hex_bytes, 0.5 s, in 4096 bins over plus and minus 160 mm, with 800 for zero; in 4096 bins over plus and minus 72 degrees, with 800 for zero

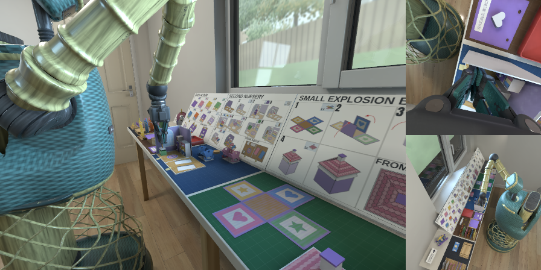R -195 222 833, 0 100 0, 88 0 47, 2. Camera 304, -1 24 97, 100 5 0

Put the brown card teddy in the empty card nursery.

80180383F800800800FFF
